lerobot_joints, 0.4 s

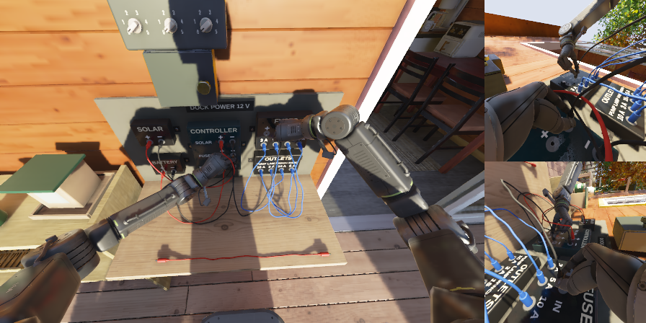R joints 45 41 -31 105 69 -65 -66, 593 -158 284, 69 0 -72, 0 100 0, 2, tips 13 30 105, 13 50 106, 6 38 53, -8 36 47, -18 35 43. L joints 43 33 -69 81 31 28 1, 594 6 188, 69 -63 -36, 0 50 -87, 3, tips 13 -28 105, 14 -48 106, 6 -38 52, -9 -36 47, -18 -35 42. Torso joints 687. Base. Camera 135 -5 654, 70 -4 -72, -6 -100 0
{"right_j1.pos": 45.5, "right_j2.pos": 40.9, "right_j3.pos": -31.4, "right_j4.pos": 104.9, "right_j5.pos": 69.0, "right_j6.pos": -65.2, "right_j7.pos": -65.9, "right_grip.pos": 2, "right_thumb_x.pos": 13.1, "right_thumb_y.pos": 29.8, "right_thumb_z.pos": 104.6, "right_index_x.pos": 13.2, "right_index_y.pos": 50.3, "right_index_z.pos": 105.5, "right_middle_x.pos": 5.6, "right_middle_y.pos": 37.7, "right_middle_z.pos": 52.5, "right_ring_x.pos": -8.1, "right_ring_y.pos": 35.7, "right_ring_z.pos": 47.2, "right_little_x.pos": -18.4, "right_little_y.pos": 35.4, "right_little_z.pos": 42.8, "left_j1.pos": 43.3, "left_j2.pos": 33.0, "left_j3.pos": -68.7, "left_j4.pos": 81.5, "left_j5.pos": 30.9, "left_j6.pos": 27.7, "left_j7.pos": 1.5, "left_grip.pos": 4, "left_thumb_x.pos": 12.6, "left_thumb_y.pos": -27.5, "left_thumb_z.pos": 105.2, "left_index_x.pos": 13.9, "left_index_y.pos": -47.9, "left_index_z.pos": 106.4, "left_middle_x.pos": 5.6, "left_middle_y.pos": -38.1, "left_middle_z.pos": 52.2, "left_ring_x.pos": -8.7, "left_ring_y.pos": -36.5, "left_ring_z.pos": 46.8, "left_little_x.pos": -18.4, "left_little_y.pos": -35.4, "left_little_z.pos": 42.4, "t1.pos": 687.4, "forward.pos": 0.0, "left.pos": 0.0, "turn_left.pos": 0.0}

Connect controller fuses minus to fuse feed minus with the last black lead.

{"right_j1.pos": 46.4, "right_j2.pos": 40.1, "right_j3.pos": -31.7, "right_j4.pos": 103.2, "right_j5.pos": 69.1, "right_j6.pos": -65.3, "right_j7.pos": -66.8, "right_grip.pos": 0, "right_thumb_x.pos": 14.1, "right_thumb_y.pos": 40.2, "right_thumb_z.pos": 101.4, "right_index_x.pos": 14.2, "right_index_y.pos": 40.3, "right_index_z.pos": 102.6, "right_middle_x.pos": 5.6, "right_middle_y.pos": 37.8, "right_middle_z.pos": 52.5, "right_ring_x.pos": -8.2, "right_ring_y.pos": 35.8, "right_ring_z.pos": 47.0, "right_little_x.pos": -18.2, "right_little_y.pos": 35.4, "right_little_z.pos": 42.9, "left_j1.pos": 44.4, "left_j2.pos": 32.5, "left_j3.pos": -69.2, "left_j4.pos": 79.9, "left_j5.pos": 30.6, "left_j6.pos": 28.2, "left_j7.pos": 2.5, "left_grip.pos": 0, "left_thumb_x.pos": 13.7, "left_thumb_y.pos": -39.9, "left_thumb_z.pos": 101.7, "left_index_x.pos": 15.6, "left_index_y.pos": -35.4, "left_index_z.pos": 102.2, "left_middle_x.pos": 5.6, "left_middle_y.pos": -38.1, "left_middle_z.pos": 52.2, "left_ring_x.pos": -9.0, "left_ring_y.pos": -35.9, "left_ring_z.pos": 46.5, "left_little_x.pos": -17.8, "left_little_y.pos": -34.6, "left_little_z.pos": 43.0, "t1.pos": 687.4, "forward.pos": -0.1, "left.pos": 0.0, "turn_left.pos": 0.0}
